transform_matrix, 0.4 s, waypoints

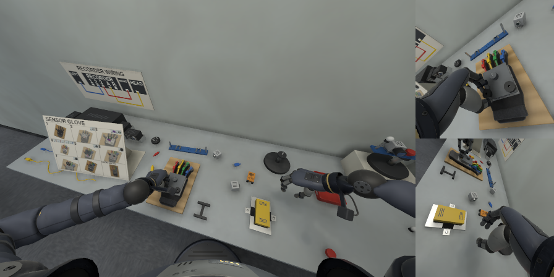R 340 -329 144, 0 0 -100, 64 77 -1, 30, tips 15 24 125, 24 70 125, 7 70 125, -10 40 66, -21 39 60. L 396 200 68, 0 1 -100, -100 5 0, 18, tips 16 -30 124, 24 -63 125, 7 -62 125, -10 -40 62, -21 -40 56. Base. Head 0 48. Camera 128 1 689, 67 0 -74, 0 -100 0
right matrix: -0.765 0.644 -0.002 0.340 0.644 0.765 -0.005 -0.329 -0.001 -0.005 -1.000 0.144; gripper: 0.030; thumb: 0.015 0.024 0.125; index: 0.024 0.070 0.125; middle: 0.007 0.070 0.125; ring: -0.010 0.040 0.066; little: -0.021 0.039 0.060
left matrix: -0.054 -0.999 -0.005 0.396 -0.999 0.054 0.007 0.200 -0.006 0.005 -1.000 0.068; gripper: 0.018; thumb: 0.016 -0.030 0.124; index: 0.024 -0.063 0.125; middle: 0.007 -0.062 0.125; ring: -0.010 -0.040 0.062; little: -0.021 -0.040 0.056
base: 0.000 0.000 0.000
head: 0.000 0.836

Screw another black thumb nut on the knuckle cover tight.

right matrix: -0.765 0.644 -0.003 0.340 0.644 0.765 -0.004 -0.329 -0.001 -0.005 -1.000 0.143; index: 0.024 0.069 0.125; ring: -0.010 0.040 0.065; little: -0.022 0.040 0.059
left matrix: -0.693 -0.721 -0.012 0.395 -0.721 0.693 0.001 0.200 0.007 0.010 -1.000 0.068; gripper: 0.002; thumb: 0.015 -0.043 0.120; index: 0.023 -0.057 0.123; middle: 0.006 -0.055 0.123; ring: -0.010 -0.041 0.057; little: -0.021 -0.040 0.052
